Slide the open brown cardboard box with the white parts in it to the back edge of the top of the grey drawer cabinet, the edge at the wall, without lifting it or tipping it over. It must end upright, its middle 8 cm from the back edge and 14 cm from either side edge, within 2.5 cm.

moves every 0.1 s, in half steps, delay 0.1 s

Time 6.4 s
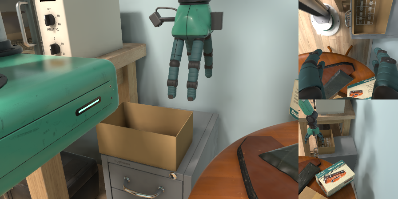C522 R520541372500600500541500591126t518426647i518574647m482574647r482426647e490415343

hold
R496504501500494500500
R487512503500484500500
R473524505500474500500
R460534505500466500500
R450542505500462500500
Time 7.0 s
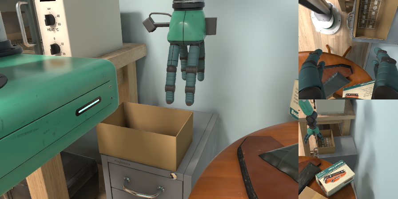C522 R517543372500600500532500595126t518426647i518574647m482574647r482426647e489416345

R444544505500460500500
R443542503500460500500
R442542499500460500500
R441542497500460500500
R441540497500462500500
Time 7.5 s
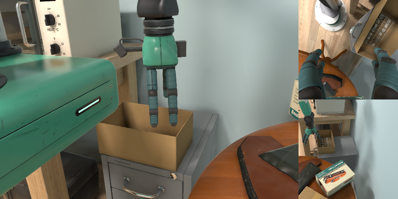C522 R502555373500600500494500600126t518426647i518574647m482574647r482426647e487420353

R441538497500462500500
R441540494501460502500
R442542496501460502500
R443544498500462500500
R446546501500462500500
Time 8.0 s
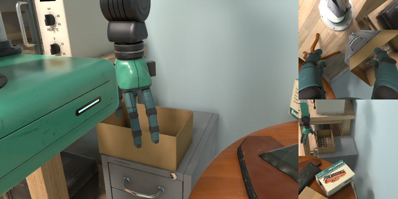C522 R488565372500600500463500593126t518426647i518574647m482574647r482426647e484427364

R453548503500460500500
R461552509500460500500
R469558516500460500500
R479560525500460500500
R491560530500460500500
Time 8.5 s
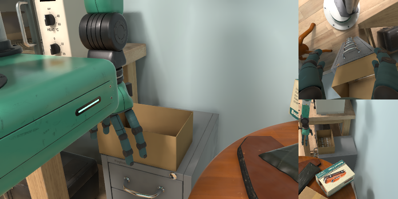C522 R477578373500600500433500575126t518426647i518574647m482574647r482426647e478439378

R503556532500462500500
R510552531500462500500
R512540527501466502500
R511526519500472500500
R508514509500484500500
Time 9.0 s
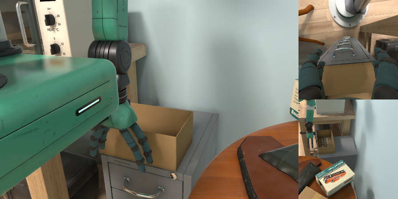C522 R477592382500600500411500546126t518426647i518574647m482574647r482426647e479453385

R504506505500494500500
hold
hold
hold
R501500504
R503502510502500499500
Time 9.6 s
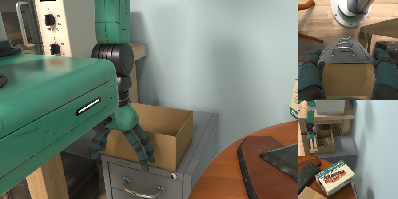C522 R478593382500600500409500541126t518426647i518574647m482574647r482426647e479455386

R508502519504500499500
R513504528
R519504536504500499500
R523504543506498498500
R527502548507498496500
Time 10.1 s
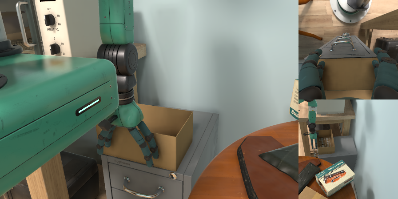C522 R481594389501600503409500541126t518426647i518574647m482574647r482426647e480456386

R529502551507500496500
R533500553507502496500
R533500553507500496500
R535500554507500496500
R532502554507500496500
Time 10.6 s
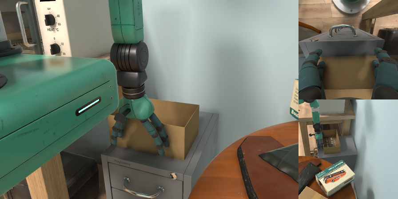C522 R489594403504600509409500541126t518426647i518574647m482574647r482426647e482457386

R532502554507500496500
R532502551507500496500
R533502553507500496500
R533500553507500496500
R535500554507500496500
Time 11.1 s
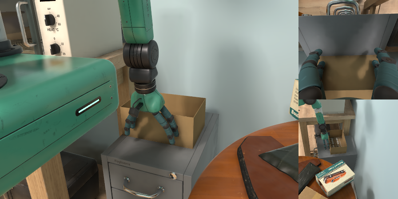C522 R497595416507599515409500541126t518426647i518574647m482574647r482426647e484460386

R533502553507500496500
R533502553507500496500
R533502553507500496500
R532502551507500496500
R528500547507500496500
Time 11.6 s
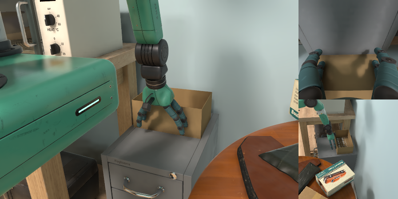C522 R506595430510597521409500541126t518426647i518574647m482574647r482426647e486465387

R524500542
R522500536505500496500
R516500526
R510502515
R505500506503500500500
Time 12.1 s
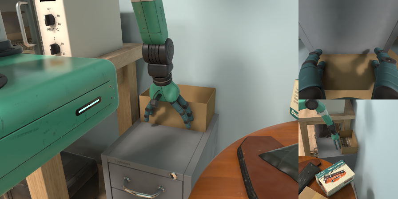C522 R512595439512596524409501541126t518426647i518574647m482574647r482426647e487470388

R503500503
hold
hold
R494496489497500500500
R489492478
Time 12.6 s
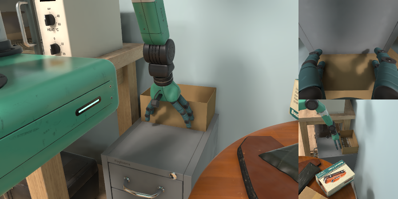C522 R512595440512596525409500541126t518426647i518574647m482574647r482426647e488471388

R482480463497500500500
R479470450497500503500
R478456448495500504500
R479446450494502502500
R480440457
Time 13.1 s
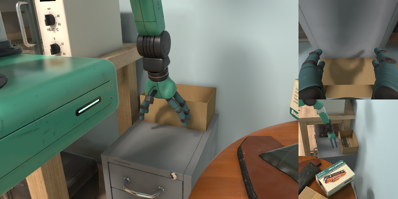C522 R507588429511597523409500541126t518426647i518574647m482574647r482426647e486461385

R482436463496500501500
R484438469494500502500
R490444475494500502500
R493458482
R495472488497500503500
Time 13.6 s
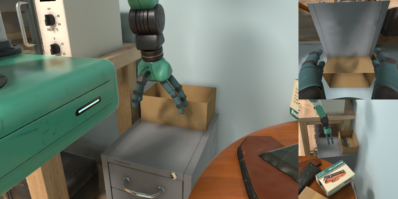C522 R503573420510598519409501541126t518426647i518574647m482574647r482426647e483445379

R498486494
hold
R500500500
hold
hold
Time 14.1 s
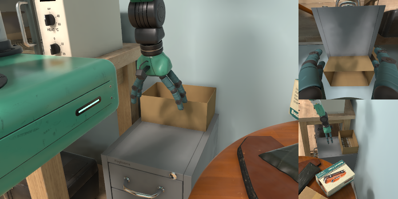C522 R503570419509598518409501541126t518426647i518574647m482574647r482426647e482441377

hold
hold
hold
hold
hold
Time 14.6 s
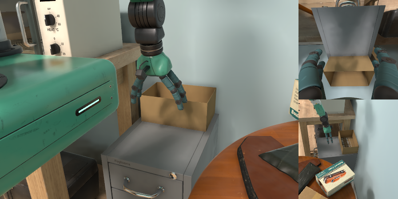C522 R503570419509598518409501541126t518426647i518574647m482574647r482426647e482441377

done
